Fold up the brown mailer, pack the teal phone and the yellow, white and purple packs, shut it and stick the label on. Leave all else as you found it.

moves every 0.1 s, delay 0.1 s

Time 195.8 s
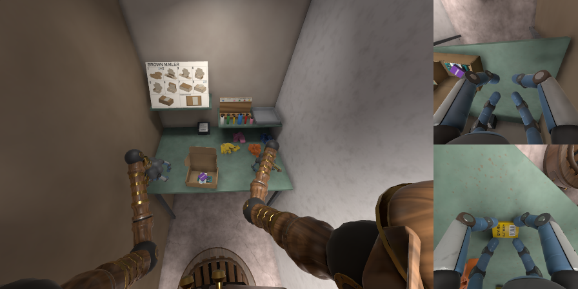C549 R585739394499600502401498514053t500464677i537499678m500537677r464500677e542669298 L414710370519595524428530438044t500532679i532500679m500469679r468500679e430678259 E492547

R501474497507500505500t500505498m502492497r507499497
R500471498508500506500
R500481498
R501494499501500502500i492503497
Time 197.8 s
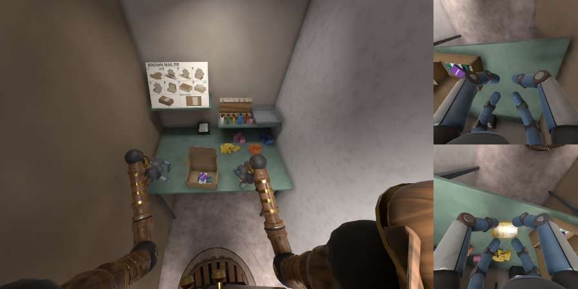C549 R541713364493597525412482544050t500465677i535497677m498535677r466502677e568682251 L414710371519595524428530438044t500532679i532500679m500469679r468500679e430678260 E492547

R448500494498510501500
R448500500498509500500
R448500504498508500500
R448499506499509500500
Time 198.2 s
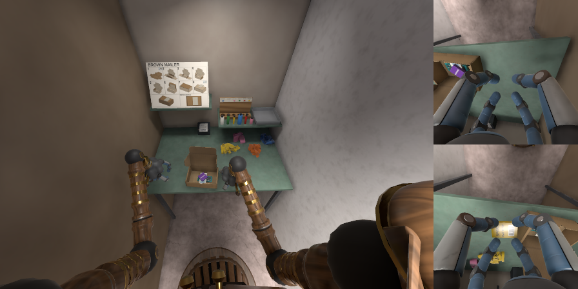C549 R519714361496597523420483558050t500465677i535497677m498535677r466502677e559682254 L414710370519595524428530438044t500532679i532500679m500469679r468500679e430678259 E492547

R449499506499509500500
R449500505499509500500e454493511
R452502509499509500500e451490512
R455504513498507500500e451487514
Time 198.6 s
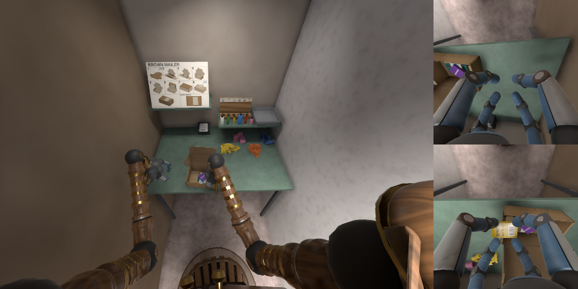C549 R496714364500598521429485569050t500465677i535497677m498535677r466502677e539680260 L414710370519595524428530438044t500532679i532500679m500469679r468500679e431678259 E492547

R464509520497505500500
R474515527495502500500
R483519530494501501500
R488521529494500502500
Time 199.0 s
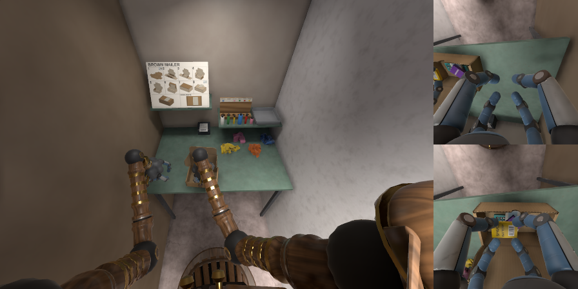C549 R480719373502599515435490575050t500465677i535497677m498535677r466502677e519673269 L414710370519595524428530438044t500532679i532500679m500469679r468500679e431678259 E492547

R493522520493500501500
R498523508493500501500
R501519501495500501500
R503514499497500501500
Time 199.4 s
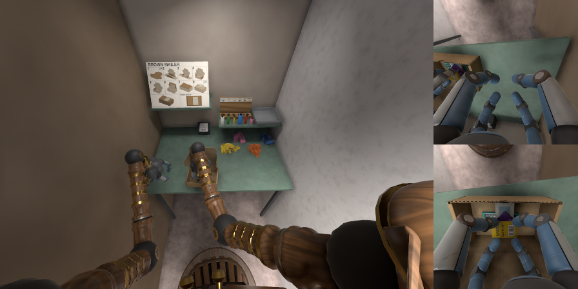C549 R475729381501600503435499576050t500465677i535497677m498535677r466502677e510665281 L415710370519595524428530438044t500532679i532500679m500469679r468500679e431678259 E492547

R502507500
hold
hold
R502500499 L508502501498500493500i501500500m500499500r499500500
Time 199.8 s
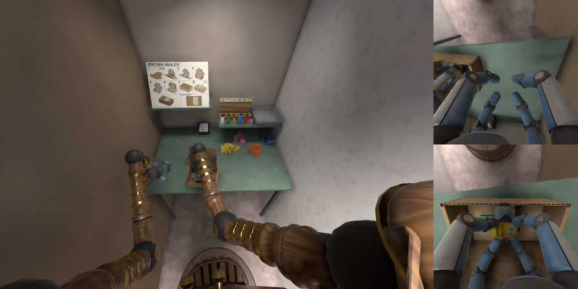C549 R475733381500600500435500576050t500465677i535497677m497535677r466503677e510665283 L414710370519595524428530438044t500532679i532500679m500469679r468500679e431678259 E492547

Rt500502499i494503497m503495498r505497498 L516505503496501486500t500506500i507500500m500493500r493500500
Rt500499500i499503499m503499500r500497500 L519506504495501483500t500512500i512500500m500488500r488500500
Rt500496502i503503501m503503502r496497502 L519506504495501483500t500516500i516500500m500484500r484500500
R501495499501500500500t500496502i504503502m503505502r495497502 L517509505494502483500
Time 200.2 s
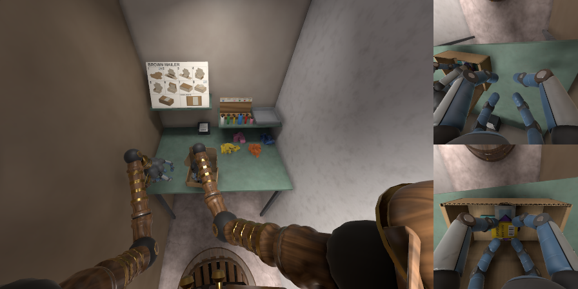C549 R475733381500600500435500576050t500465677i535497677m497535677r466503677e510665283 L420712371535592519433539437056t500538679i538500679m500463679r463500679e429677263 E492547

R501489498504500500500t500496502i504503502r495498502 L516512508494503484500
R501482497510500499500i502501501r498500501 L514517513493503485500m500497500r497500500
R501474496515500499500m500501500 L512522515492504486500
R500464493515500499500e512512475 L514523514493505488500
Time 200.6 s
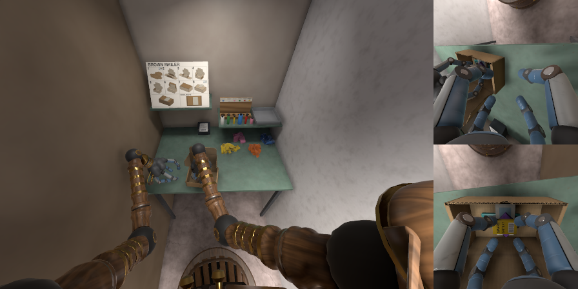C549 R476728381501600508435495576059t500461679i539500679m500539679r461500679e512667278 L428718375557582508441548435079t500550679i549500679m500451679r451500679e426673272 E492547

R499456490514500499500e509509479 L518521511495504491500
R499452489512500499500t500501500e508507484 L522516505497502494500
R500454489510500499500e505504490 L523511500499500497500
R501470493506500499500e500501495 L515505498
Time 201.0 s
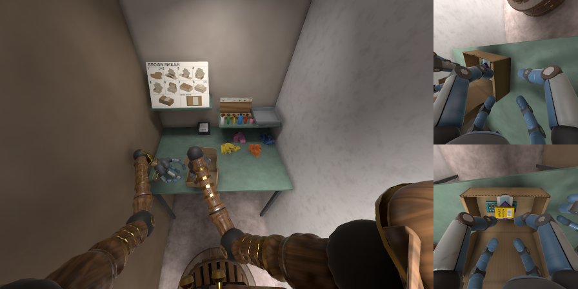C549 R475710378502596529435479573059t500461679i539500679m500539679r461500679e518673268 L436727380570571497445551434080t500550679i549500679m500451679r450500679e424667284 E492547

L506501498
hold
hold
R501499499
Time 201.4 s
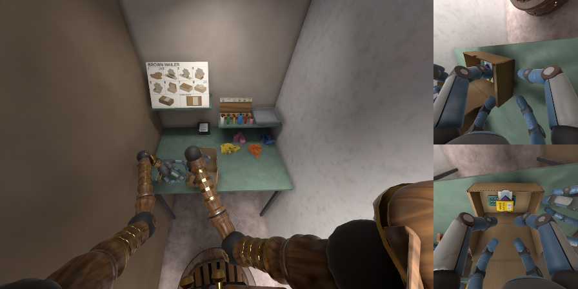C549 R475703377503594534435476572058t500461679i539500679m500539679r461500679e519673267 L440729380570571498446551433080t500550679i549500679m500451679r450500679e425668283 E492547

hold
R503498498 L502498498
L503498498
R502499499
